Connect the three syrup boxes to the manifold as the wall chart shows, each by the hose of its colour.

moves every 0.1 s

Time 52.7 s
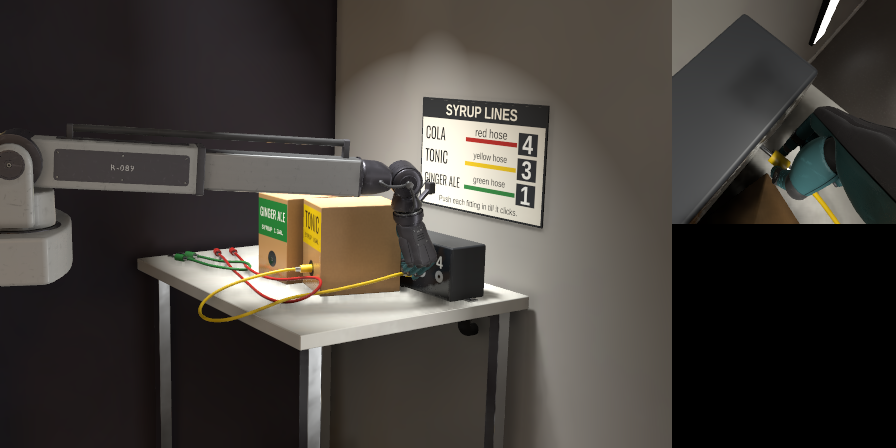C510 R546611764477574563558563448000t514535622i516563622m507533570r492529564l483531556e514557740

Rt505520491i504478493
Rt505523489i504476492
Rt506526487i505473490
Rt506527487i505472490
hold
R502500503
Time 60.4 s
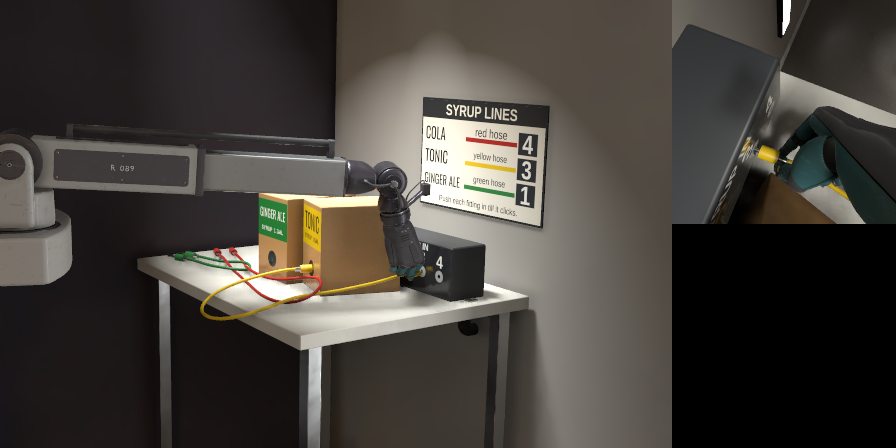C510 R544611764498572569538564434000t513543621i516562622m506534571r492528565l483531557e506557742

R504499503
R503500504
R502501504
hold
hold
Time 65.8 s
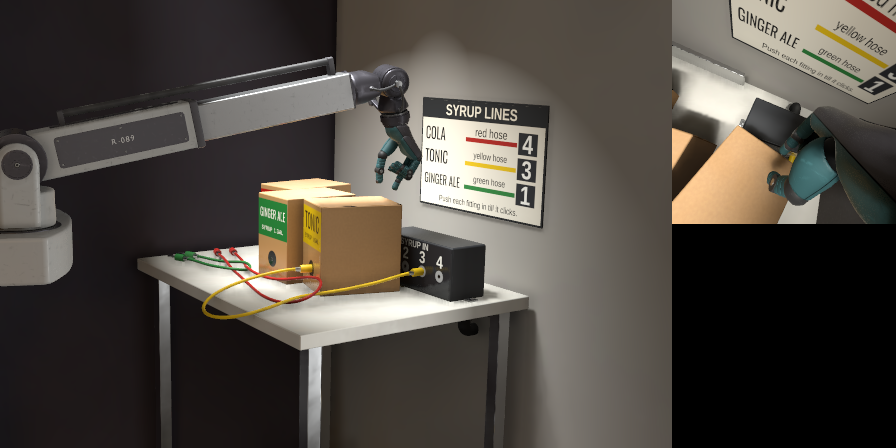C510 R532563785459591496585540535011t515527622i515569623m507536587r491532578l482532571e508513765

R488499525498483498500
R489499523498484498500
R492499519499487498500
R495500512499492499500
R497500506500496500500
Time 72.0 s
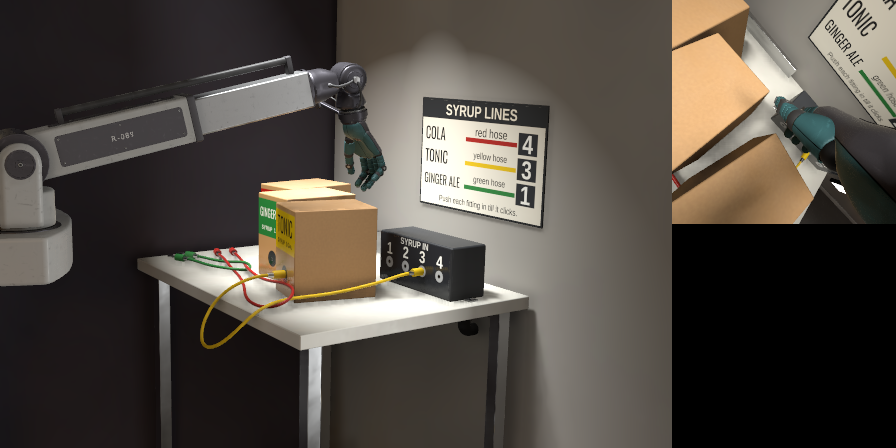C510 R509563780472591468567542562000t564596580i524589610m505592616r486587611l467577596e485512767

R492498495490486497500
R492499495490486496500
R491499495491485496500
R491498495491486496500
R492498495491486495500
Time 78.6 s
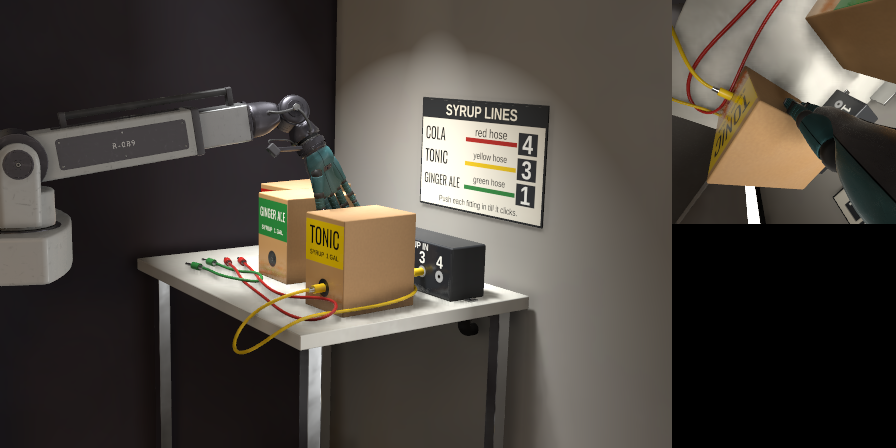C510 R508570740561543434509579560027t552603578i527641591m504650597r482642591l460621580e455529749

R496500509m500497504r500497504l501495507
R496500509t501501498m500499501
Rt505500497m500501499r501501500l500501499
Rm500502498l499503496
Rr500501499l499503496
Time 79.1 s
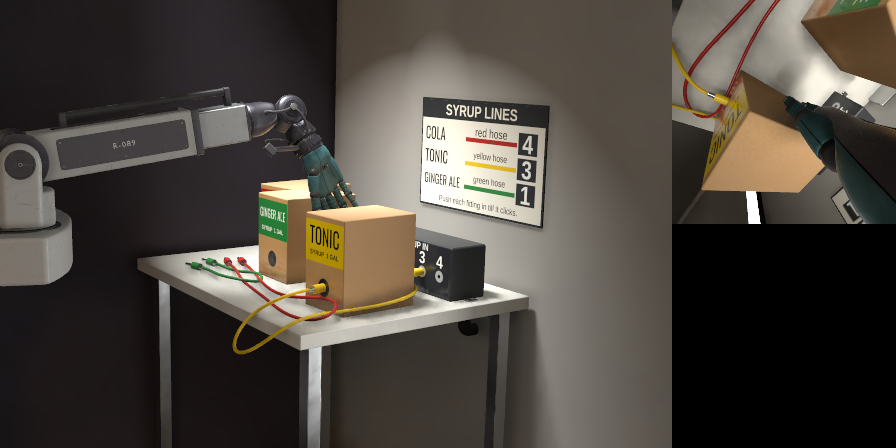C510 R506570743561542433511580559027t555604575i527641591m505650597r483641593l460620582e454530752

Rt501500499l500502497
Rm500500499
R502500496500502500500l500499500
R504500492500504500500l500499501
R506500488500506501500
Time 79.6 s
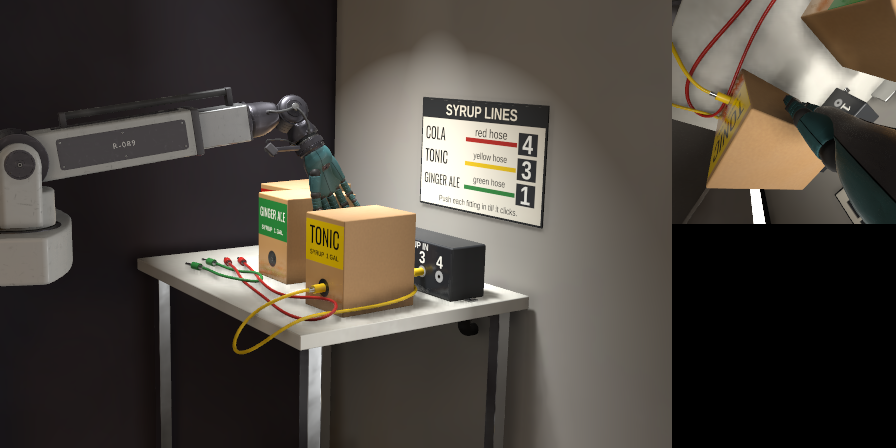C510 R507570741558542430513580559027t555604574i527641591m505650596r482641592l460620581e455530752

R506500485500507501500m500500501
R506500485500506500500l500499501
R507501486499506500500l500496505
R507501488m500499502r500495507l499494508
Rm500498503r500494509l499493510
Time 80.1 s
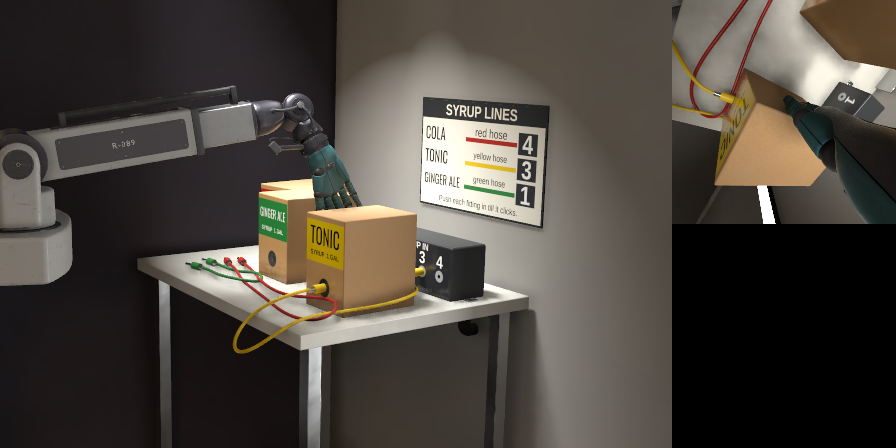C510 R508570739554544428514579560029t555604574i526641591m504653593r482646586l460625573e458529750

Rr500493510l499492511
R504501492498504499500i501500500m500497504r500495508l500491512
Rm501497504r501494508l500491512
Rm501497504r501493509l500491512
Rm501497504l500491512
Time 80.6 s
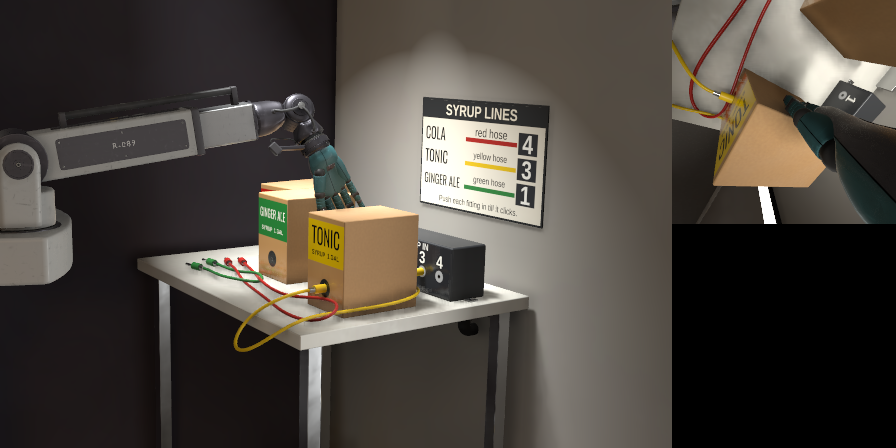C510 R508570738554544428515579559028t555604574i527641591m504652594r481645588l459624576e458529750

Rm501497504r501493509
R502499494m501497503r502493509
R500498498m501497503r502492509l501491511
R497496505
R494494512499504499500m500497503l501492509
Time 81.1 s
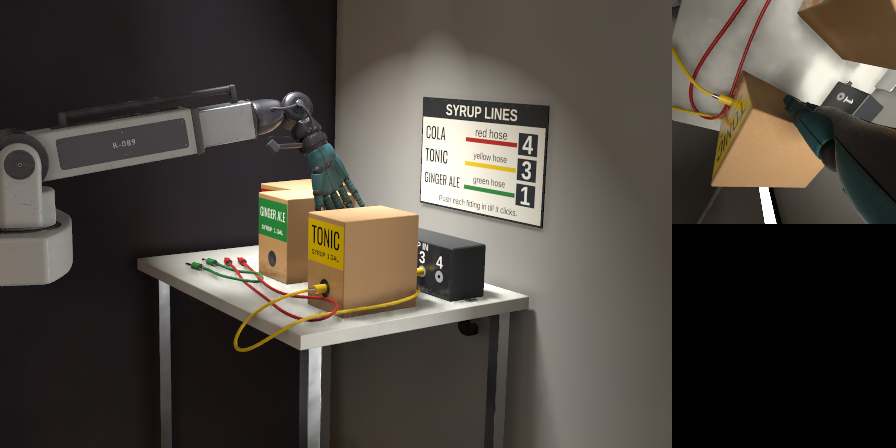C510 R507569741553543427516580558026t555604574i527641591m505648598r483639596l460616586e457528752

R491495515501506500500m500501500r500494506l501494506
R488496515504507502500m500502498r500499501l500502497
R484497510507510503500r499504496l500506494
R482498505509512504500r499506494l500506494
R481499502511513505500m500501499l500503496
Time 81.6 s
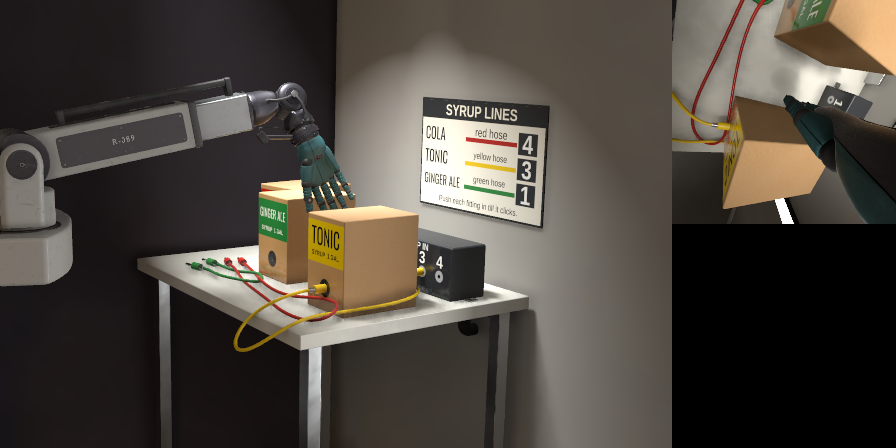C510 R499567746540552425522574563027t555604574i527641591m505650597r483640595l460619583e454524757

R480500501512513505500m499500500
R481500501511513505500l500501499
R481499501511513506500r500500499
R480500501512513506500
R480500501512512505500
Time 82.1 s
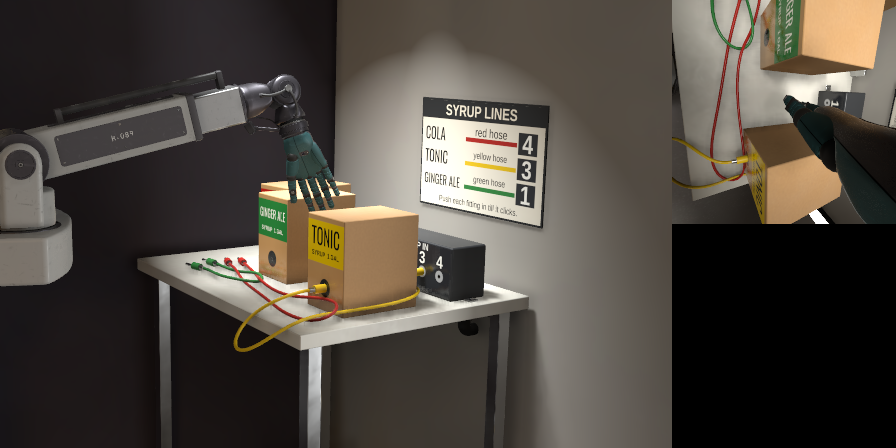C510 R485568748515573433533561572027t555604574i527641591m504650597r482641592l460621581e451520752

R481499501512512505500l500500499
R480500500512512506500
R481500500513511505500
R481500500513510505500
R481500500512510505500
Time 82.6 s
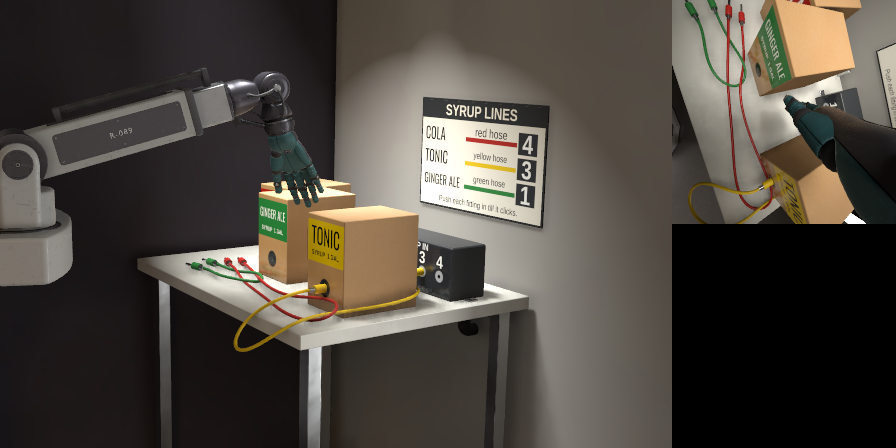C510 R473568750495587451544546577027t555604574i527641591m504650597r482641592l460621580e445519744

R481500500512510505500
R485500500510507504500
R490501500507505503500
R496501499504503502500
hold
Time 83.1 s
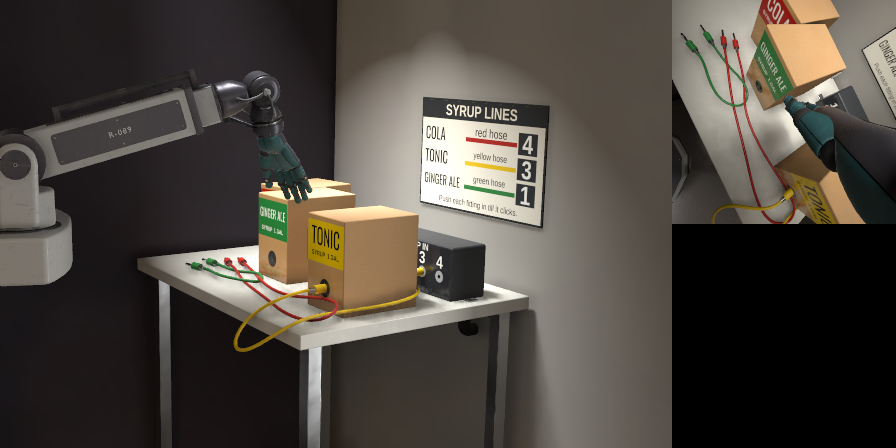C510 R466569750486592465550537578027t555604574i527641591m504650597r482641592l460621580e440519737

R501500500
R501500500
Ri499499501m500501499
Rt507495502i498496505m500499501r500500501
Rt521474516i494486514m499471522r500490511l500496505
Rt517445534i491475521m500422523r503444526l503472520
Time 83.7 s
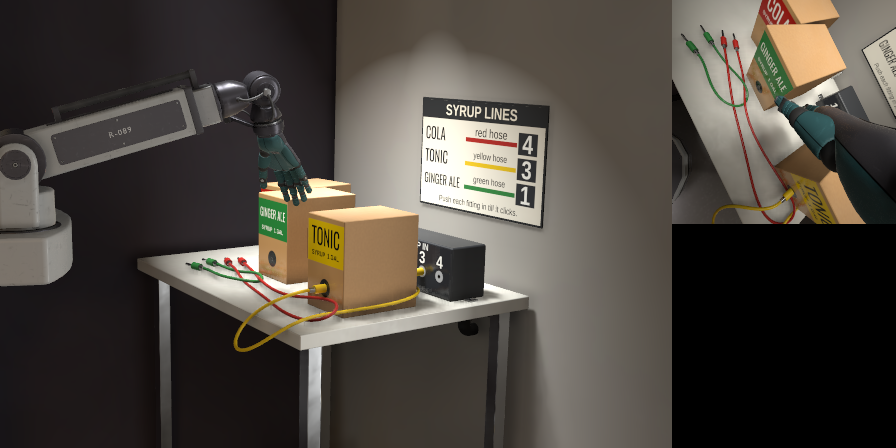C510 R466569750486592465550538578028t570589584i523632601m503633612r482634600l460618584e440519737

Rt488421543i491472519m502399494r507405505l513435516
Rt444413532i495476513m503421469r508410475l519423491
Rt447443515r501449466l514444472
Rt465469501m501490485l512478477
Rt486487497m500497494r502495492l507495490
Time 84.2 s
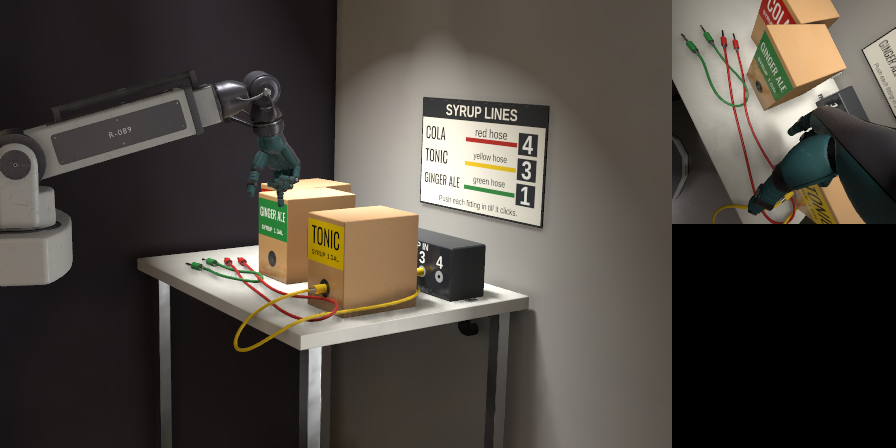C510 R466569750486592465550538578061t520495624i516604618m506537589r490534585l480534576e440519737

Rr501497492l503498494
Rt495497498 B500497506
Rt498499499m500500499r500499496 B500489517
B500479531
B501470544
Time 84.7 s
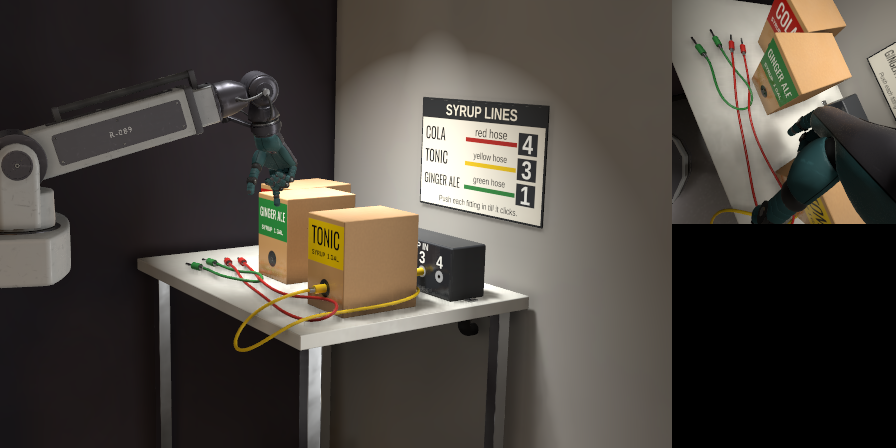C510 R465569753488592464545538581065t515490622i516603618m506536587r491531578l482532571e440519738

B502463554
B502458563
B502455569
B502452572
B502453570
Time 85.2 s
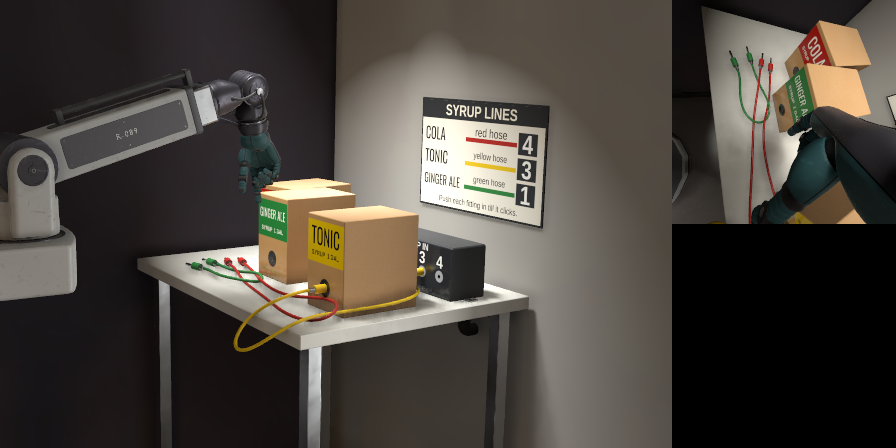C510 R456569761498592462522538590065t515490622i516603618m506536587r491531578l482532571e436519740

B503454568
B502459561
B501466552
B501473541
B500482527
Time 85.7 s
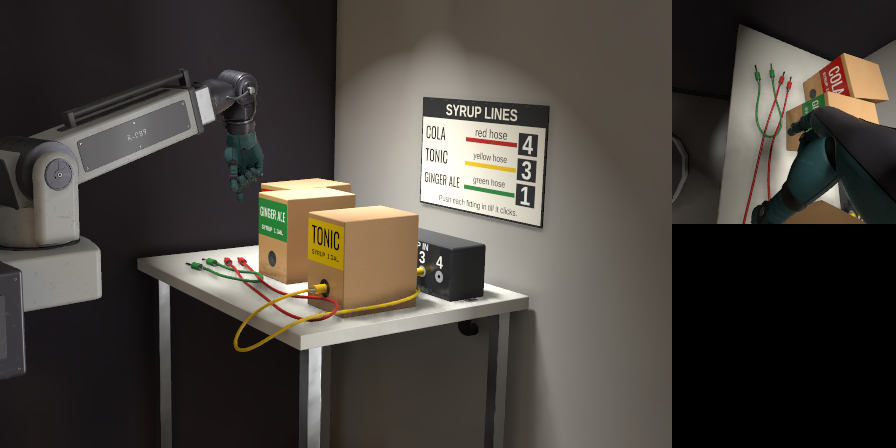C510 R449569765505592462504537593065t515490622i516603618m506536587r491531578l482532571e433519741

B500491513
hold
hold
hold
hold
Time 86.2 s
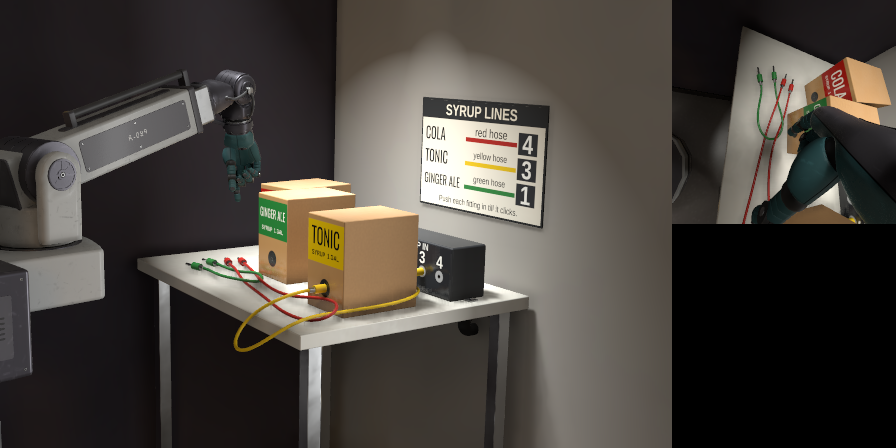C510 R448569766506592462503538593065t515490622i516603618m506536587r491531578l482532571e432519741

R500503503501502501500t500501500i499499501
R497507508502504502500t500505500i499496502
R494512515504506504500t500508500i499493502
R491517521506509506500t500510500i500491503
R489522525507512508500t500510500i500490503
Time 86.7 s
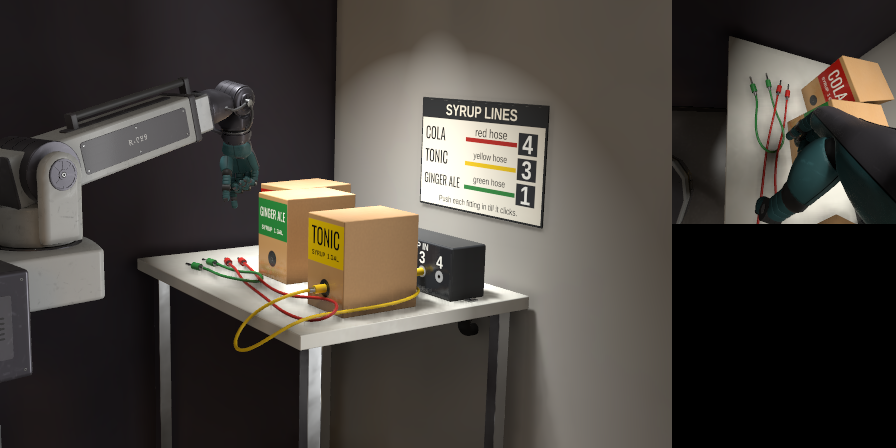C510 R444575774495595469512532594051t515500622i515595621m506536587r491531578l482532571e432524744

R488525528508513508500t500511500i500492502
R486526530510513508500t500511500i500491502
R485526530511513507500t500509500i500491501
R485527530511513507500t500507500i500490501
R485529531511513507500t500505500i500489500
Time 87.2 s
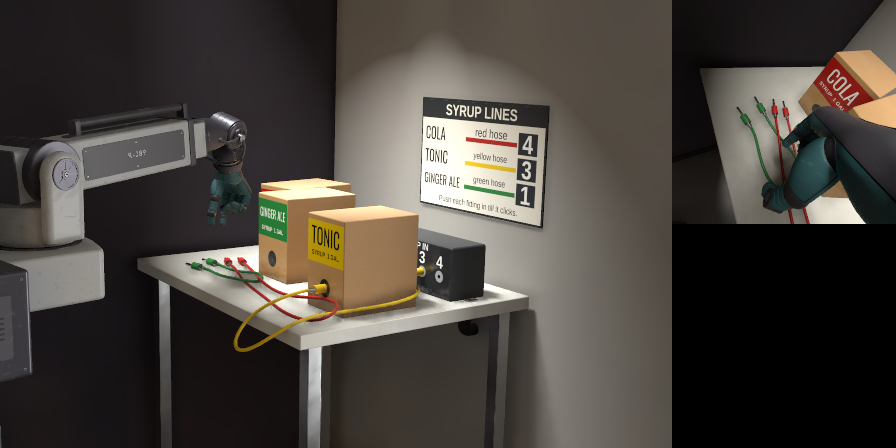C510 R436589790477597487529519594031t515513622i515582623m506536587r491531578l482532571e428538749

R485529530511513506500t500504500i500490500
R484530530512513505500t500505500i500493500
R483531530512513505500t500506500i499494500
R483531529512513505500t500507500
R484530527512512504500t500507500
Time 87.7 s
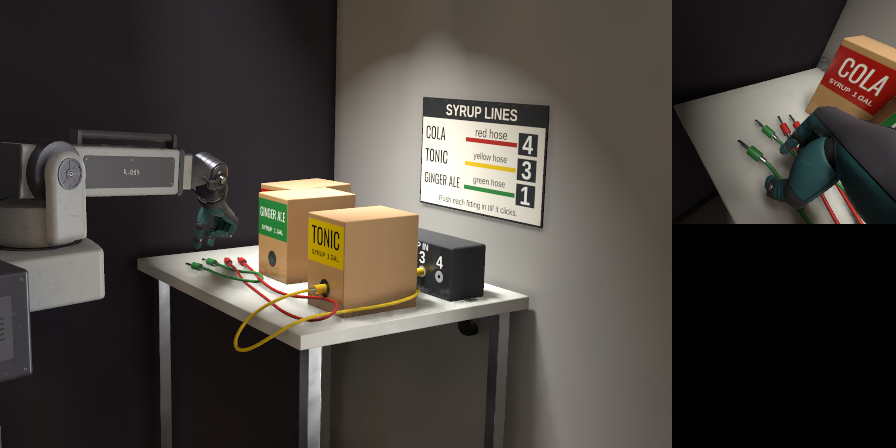C510 R425607809467593516551503586015t515522622i515569623m506536587r491531578l482532571e419557754

R486527523511510503500t500502499i501494499m500500499r500500499l501500499
R490520516508507502500t500501500i500499500m501500500l501500500
R494513509505505501500t500501500i500499500m501500500
R499506503t501509498i501494499m500499499r500500498l501500499
Rt500502500i500502500m499500500r499500500l501500500
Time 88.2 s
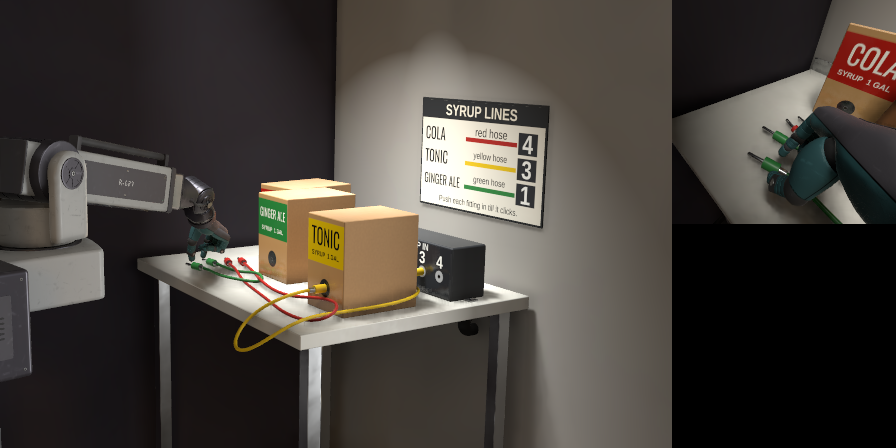C510 R421615816467590529559496580009t515527622i515565623m507536586r491531578l482532570e413568756

R501500500r500500501
Rr500500501l500500501
hold
R500502501501503500500
R499504502501505499500
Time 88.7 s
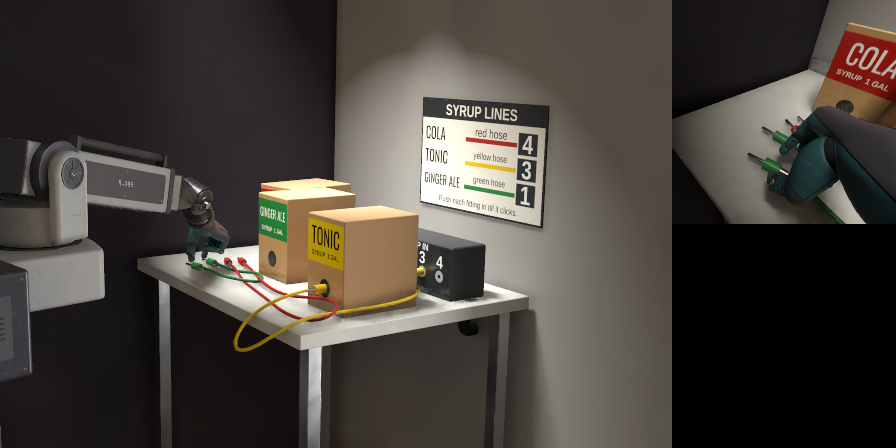C510 R421615816467590530561496579011t515527622i515569623m506536587r491531579l481532571e412568755

R498508502500506499500
R499511502500507500500
R500511502501505500500
R500511501
R501509500
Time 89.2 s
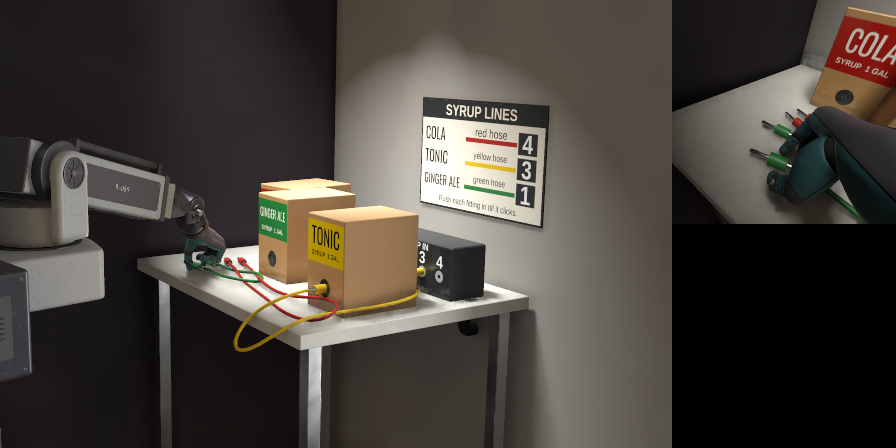C510 R420621818471590534568494573011t516527622i515569623m506536587r491531579l481532571e408573756

R502505500
hold
R501503500t498499500
Rt497499500
R501503501
Rt496498501
R501502501
R501501501t495499501
hold
R501502500t495499500
hold
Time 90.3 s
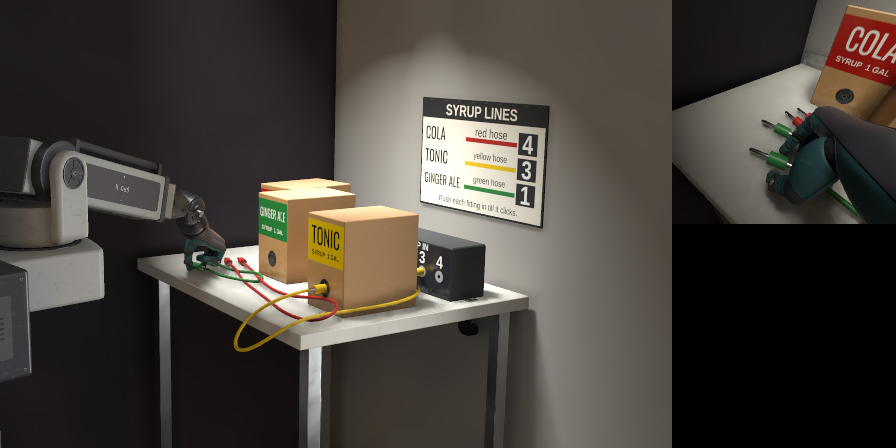C510 R420621818471590533568495573010t516527622i515569623m506536587r491531579l481532571e408573756

Rt495498500
Rt497500500
Rt498504500i500497500
Rt499504500
Ri500496500
Rt499504500i501496499
Ri501495499
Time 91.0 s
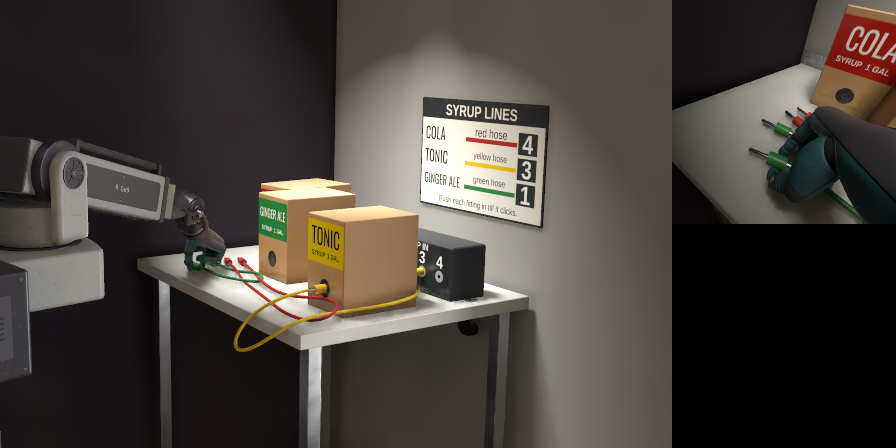C510 R420621817471590533568495574005t517530622i516564622m506536587r491531579l481532571e408573756

Rt498504500i500499500
Rt498504500i499502500
Rt499507498i500499500m500499499r500500498l501500499
Rt500514494i502489497m501498496r500499496l502500497
Rt500519491i503481494m501498496r500499496l502499496
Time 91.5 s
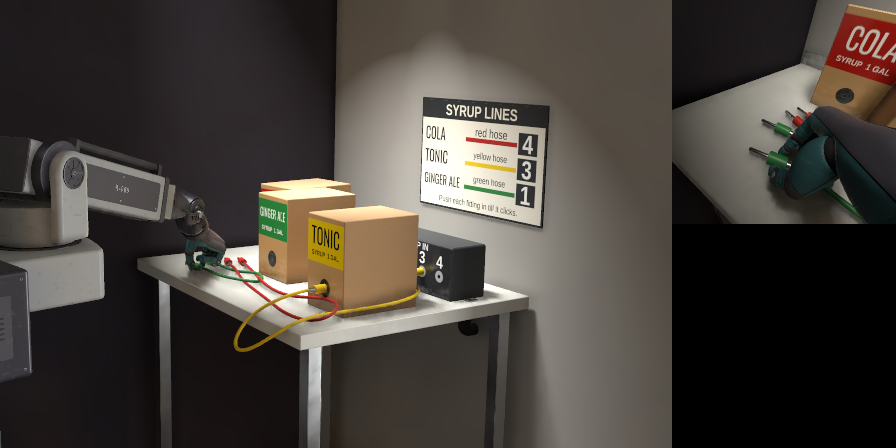C510 R420621818471590533568495574000t517534621i515564622m506536586r491531578l482532570e408574756

R501498500m501498496r500499496l502499496
R501495500t500511496i502487497m500498496r500499496l502499496
R502490500t500505499i501493499m500498496r500499496l501499496
R502486500m500499496r500499496l501499496
R501485500m500499496r500499496l501500496
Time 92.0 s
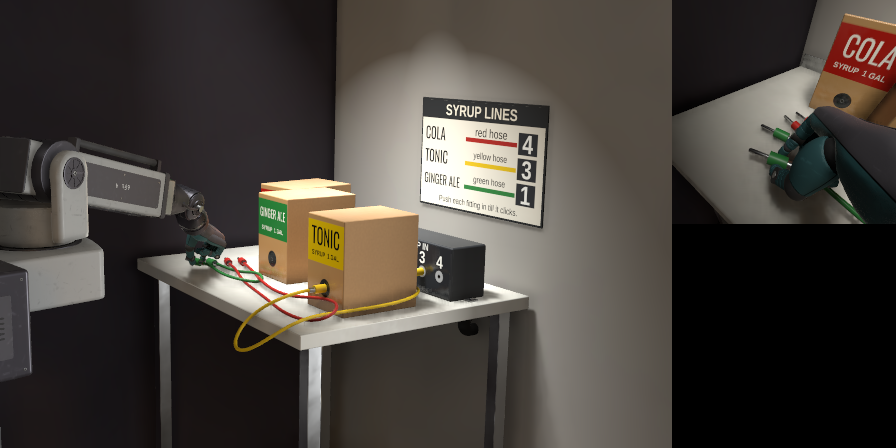C510 R420618818471590534568494573000t516535621i516564622m507533579r492530572l483530563e408570756

R501486500t500511497i501491498m500499496r500499496
R501489500m500499496r500499496l500500498
R501493500t501511497m500499496r500499496l500500498
hold
Ri501489498m500500497r500500496l500501499
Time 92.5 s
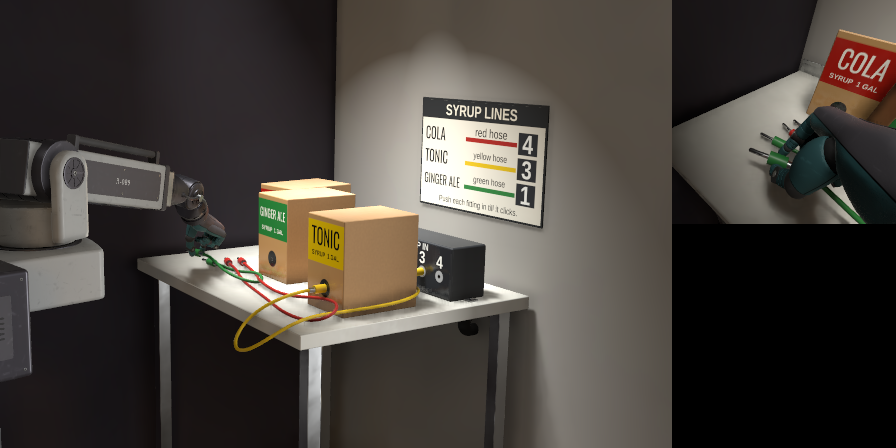C510 R420613818471590533568494573000t516536622i515564622m507531573r492528567l483530558e408566756

hold
hold
Rm500501498r500501498
R502499499
R505496498498502501500
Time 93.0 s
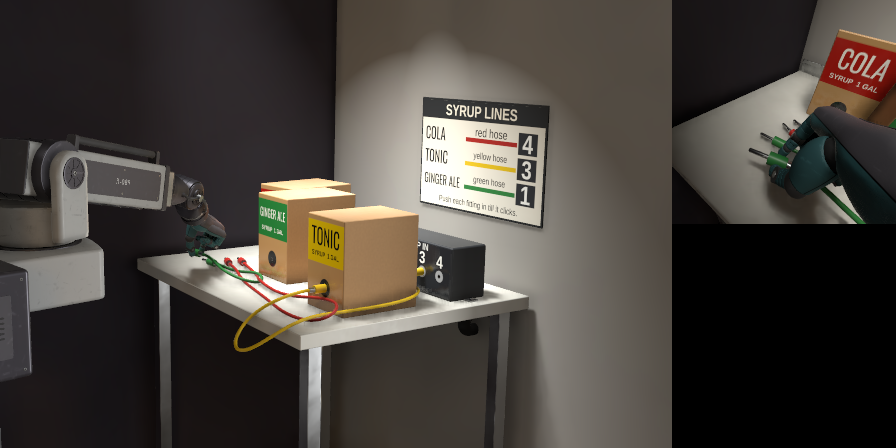C510 R420613818471590533568494574000t516535622i516563622m507532570r492529565l483531557e408566756

R509492497497504501500
R513486495495507502500
R518481492493510503500
R521478488492512504500t502512496
R523475485492514504500t502514495i502487497
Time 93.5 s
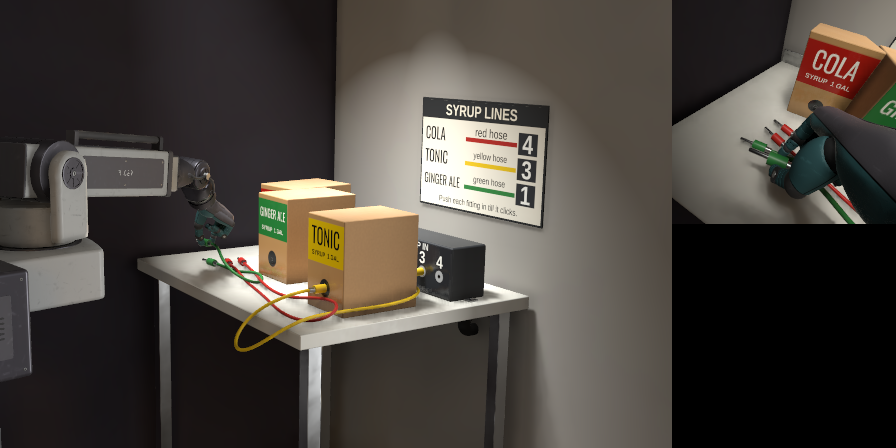C510 R427604814471591529578505562000t517535622i516563622m507532569r492529564l483531557e411557757

R524475481492515505500t502517493i502485496
R524477478492515506500t502519492i503483495
R523478476492515506500t502521491i503481494
R523478474493515505500t502522490i503478493
R523480472494515505500
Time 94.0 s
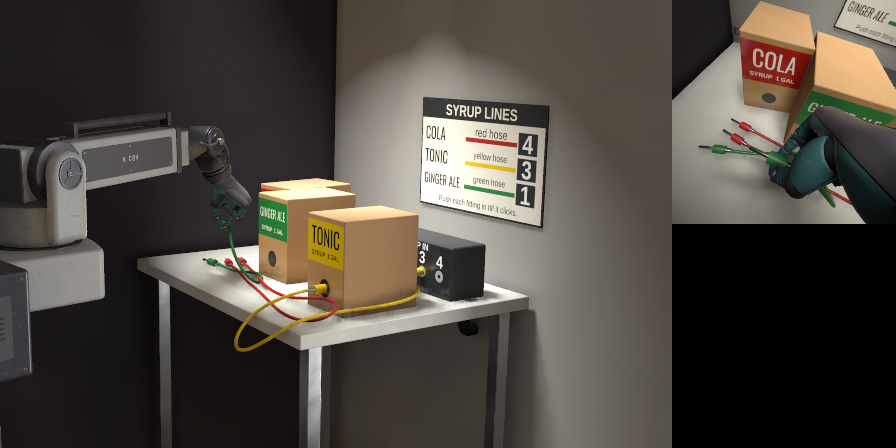C510 R438592803469592525590520539000t517536622i516563622m507532569r492529564l483531557e418542754

R525483471494515506500
R526487471494516505500i504478493
R527491471495517504500
R528495471496517503500
R529497471497517503500
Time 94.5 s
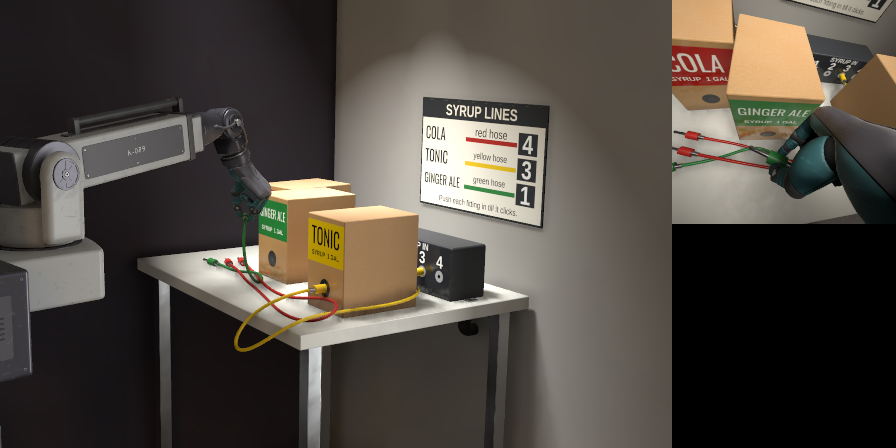C510 R452585787469591526595530508000t517536621i516563622m507532569r492529564l483531557e427535747

R528498471498517503500
R527498472498517502500
R525499475499517501500
R525500477500517501500
R524501479501517500500
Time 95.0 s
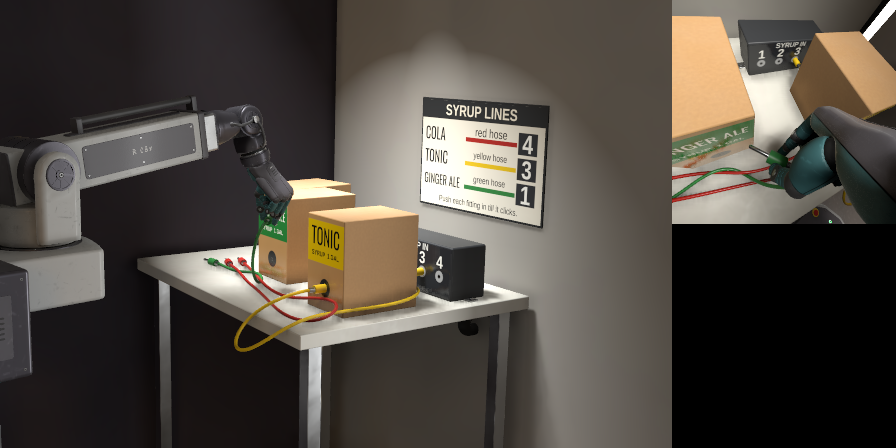C510 R467584771476590535590535473000t517536621i517563622m507532569r492529564l483531557e436534739

R523501483502517499500t502515495i501484496r500500498
R522502487502517498500t501509497i500490498l501500500
R522503491502517497500
R521503494503517496500t501511496i501492498
R520503496503516495500t500512496i501490498
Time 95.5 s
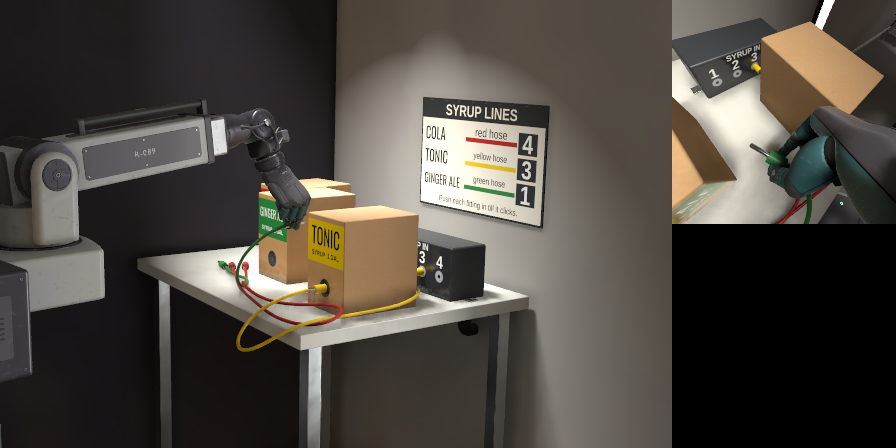C510 R480585764493589546578534447000t518535622i516563622m507532569r492529564l483531556e441535736

R518503497503514495500t500511496i501491498
R515503498502513496500t500510497i501490498
R511502498501509497500
R507501499501505498500
hold
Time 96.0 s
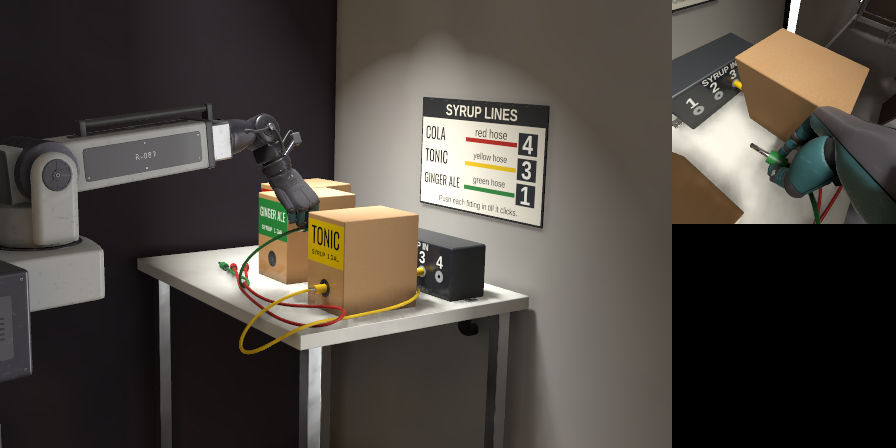C510 R487586763507587549569531434000t518535622i516563622m507532569r492529564l483531556e443538738

R502501500500501500500
hold
R501500500
hold
R501501501
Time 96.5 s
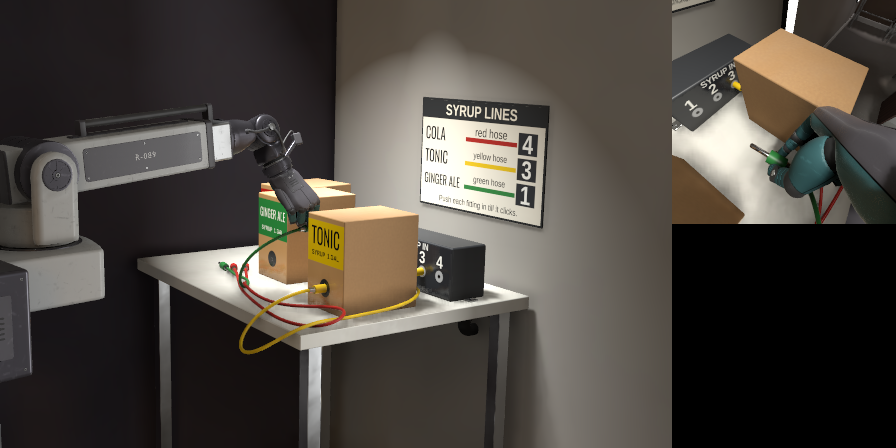C510 R487586763508587549568531433000t518535622i516563622m507532569r492529564l483531556e443538738

R505504505499500500500
R510508510499501500500
R519514518499502499500
R526519524498502499500
R533522527498502499500t500512495i501490498
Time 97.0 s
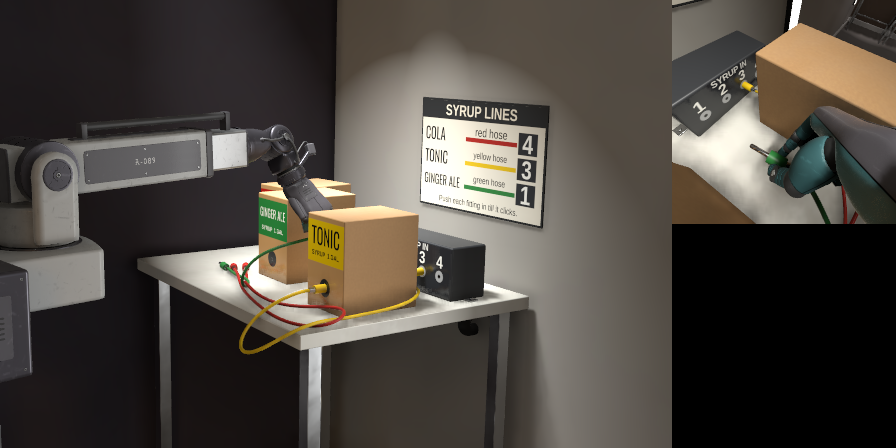C510 R495592770510588547567529431000t518535622i516563622m507532569r492529564l483531556e451543747

R537524527498502499500t500515494i502488497
R540525526498503500500t500517493i502485496
R541524524498503500500t501518492i503482495
R538523519498502500500t501520492i503480494
R533522513499502500500t502521490i504477493
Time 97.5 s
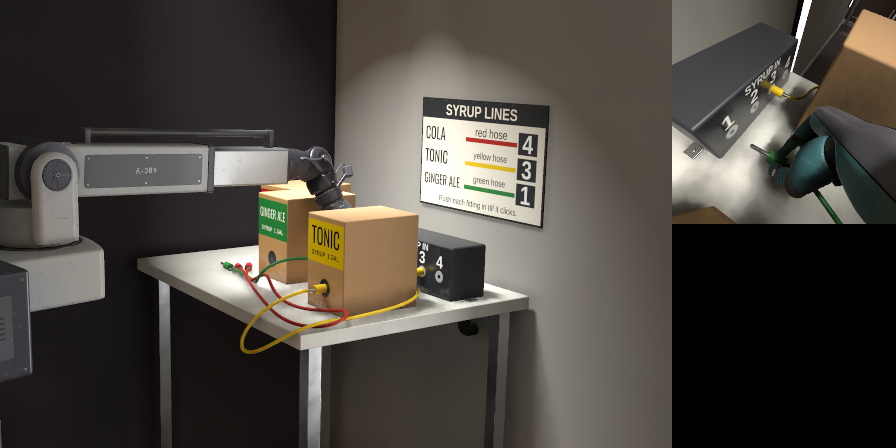C510 R518606784512590542563526427000t518536622i516563622m507532569r492529564l483531556e471554764

R524516508
R515510503
R507504500t501521491
Rt500514495i501484496
Rt499509497i500490498
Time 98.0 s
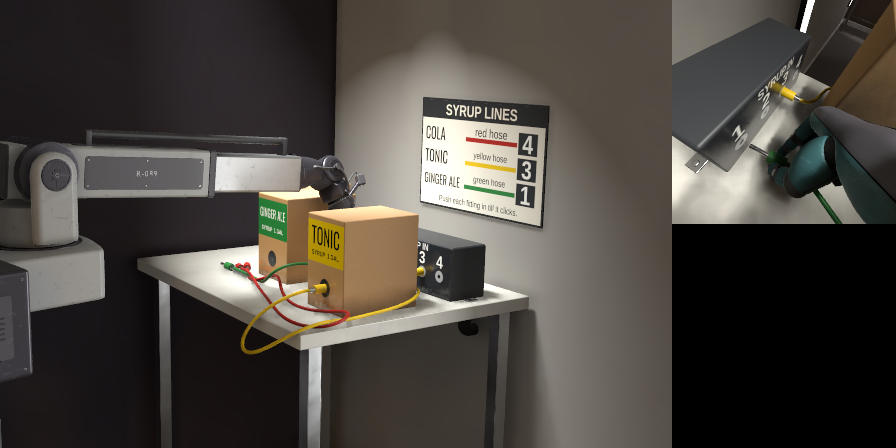C510 R523610786513590542563526426000t518536622i516563622m507532569r492529564l483531556e478558767

hold
Ri501491498
R501500501500501500500t500511496
R502500502499501501500
R503500503499501501500
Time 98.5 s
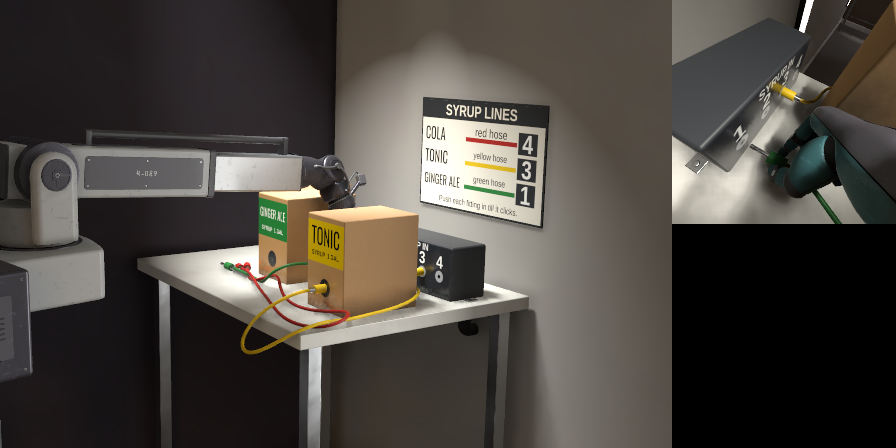C510 R524610786512590542562526426000t518535622i516563622m507532569r492529564l483531556e478558768

R505500504499502501500
R506499505498502502500
R506499505
R506500504
R505501503
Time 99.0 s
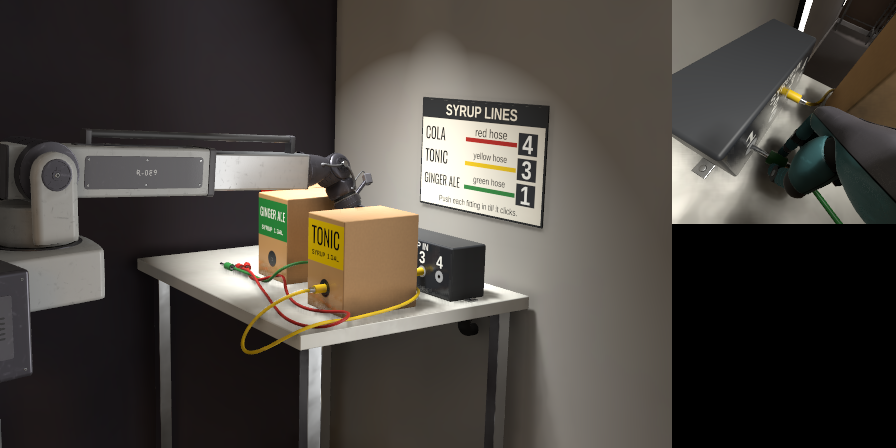C510 R526610789512591540560525424000t518535622i516563622m507532569r492529564l483531556e482558772

hold
R502500501
hold
hold
hold
R501500500500501500500t500513495i502489498
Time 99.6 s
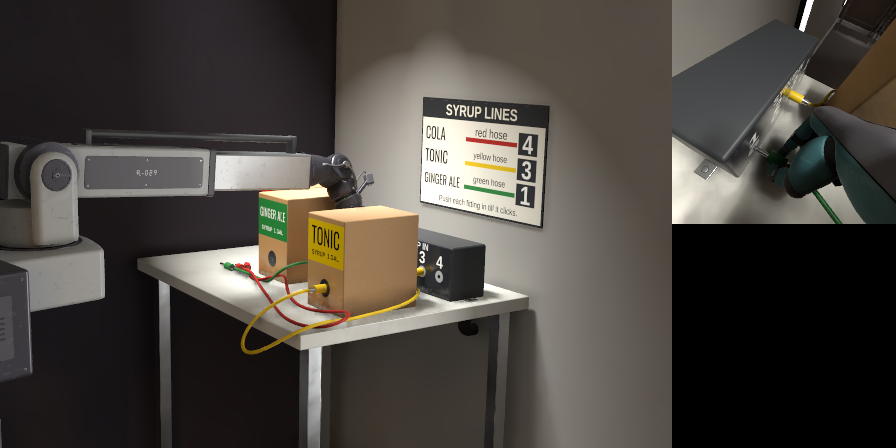C510 R527610789512591540560525424000t518535622i516563622m507532569r492529564l483531556e483558772

R502500501t500514495
R504500502500500500500
R506500503
R506500503i501488497
R505500503t502517493i502485496
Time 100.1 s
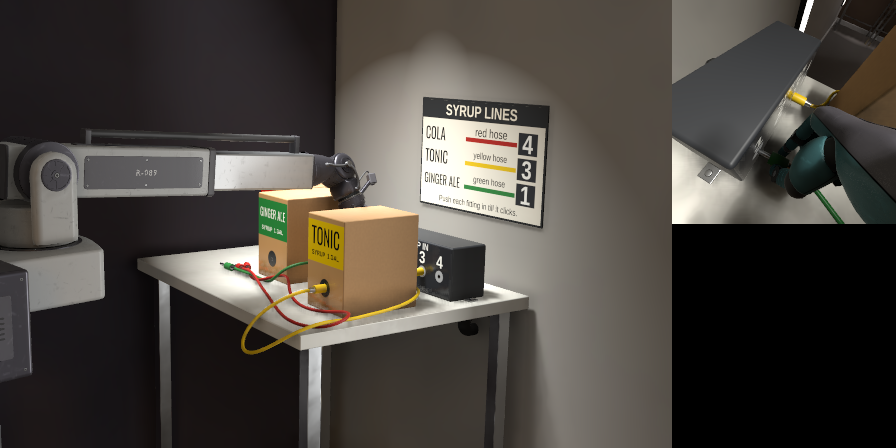C510 R529610790512591539559525423000t515536622i516563622m507532569r492529564l483531556e485558773

Rt504519492i503482495
Rt505521491i504479494
Rt505524489i504476492
Rt506526487i504473490
Rt506527486i505472490
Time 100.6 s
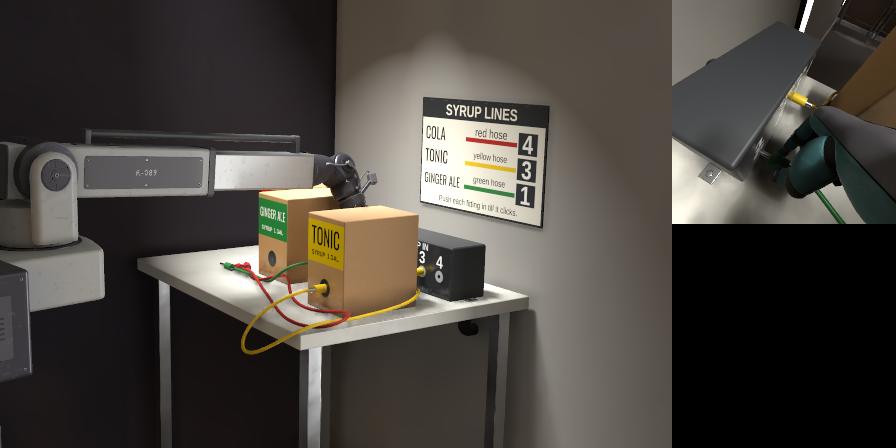C510 R529610790512591539559525423000t515536622i516563622m507532569r492529564l483531556e485558774

R502501502i505473490
R502501503
R502501503
R501502502
R501502501
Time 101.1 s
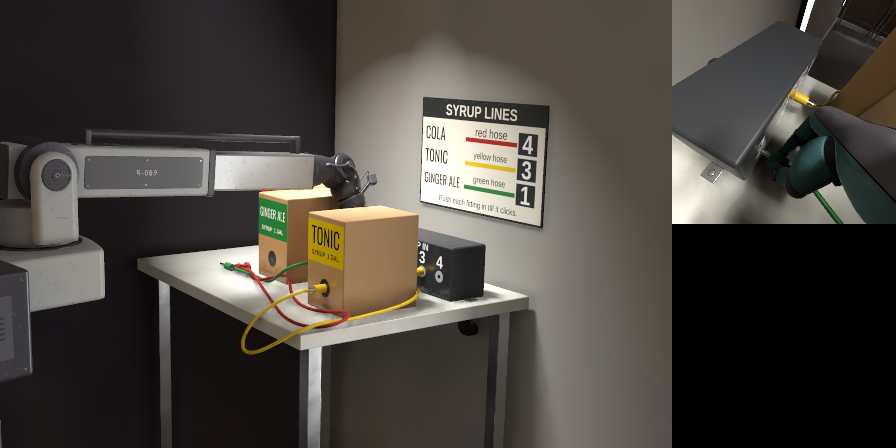C510 R529610791512591540559525423000t517537621i516563622m507532569r492529564l483531556e485558774

R501502501
hold
hold
R500502499500501500500t504520491i504479493l500500501
R498502498501502499500t501507498i501493499r500500499l500500501
R495501495501504499500t499500500i499500500r501500500l501500500
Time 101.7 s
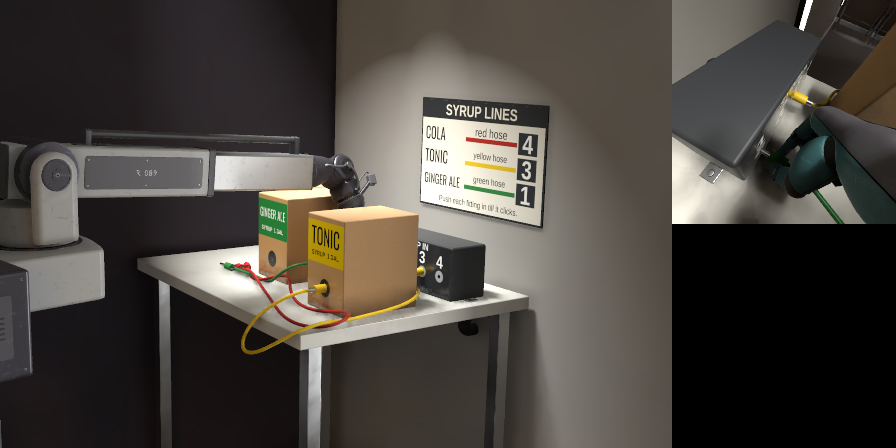C510 R529611791513591540558525423000t518537622i517564623m507532569r492529564l483531556e484558774

R493500493501505499500t499499500i499500500r499500500l501500500
R493500493501504499500i499501500r499500500
R495500495501503499500t499500499
R498500498501502499500t499498499i500503500
Rt499497499
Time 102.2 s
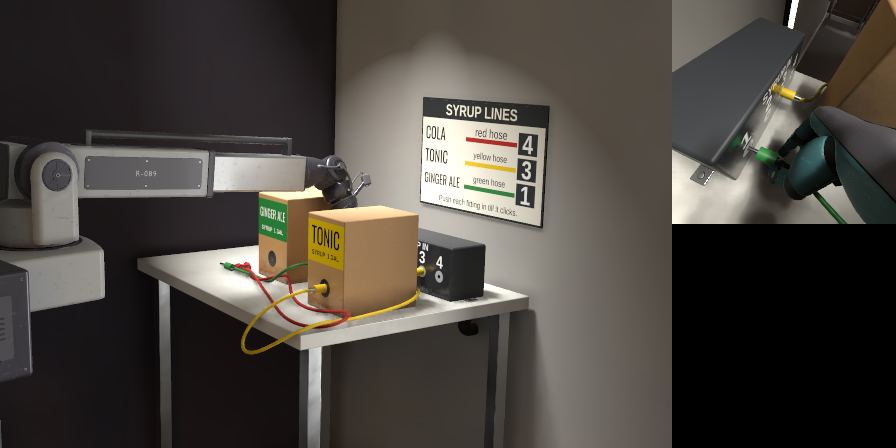C510 R526611788518589541554526420000t517534621i515565623m507532569r492529564l483531556e480559772

Ri500501500m500500501l500500501
Rt499496501m500500503r500500505l500500505
Rt498500501i500498500m499504517r499503514l499502515
Rt498503501i500497500
Rt499505500
